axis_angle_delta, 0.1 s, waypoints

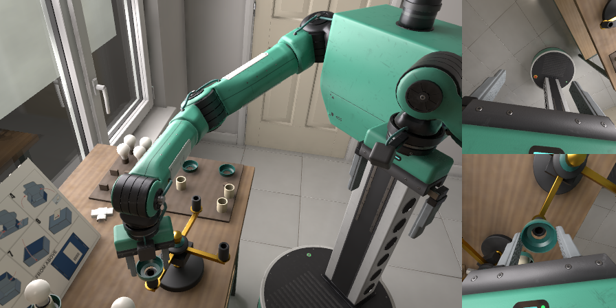R 722 -18 181, -1 0 -100, -96 28 1, 57. L 411 254 443, 0 0 -100, 0 -100 0, 110. Base. Camera 850 454 840, -45 -66 -60, -84 54 4

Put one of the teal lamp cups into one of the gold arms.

right position: -0.2 0.0 -0.5; rotation: -0.89 0.28 0.36 0.4; gripper: 5.2
left position: 0.0 0.0 0.0; rotation: 0.68 -0.73 0.07 0.1
base: 0.0 0.0 0.0
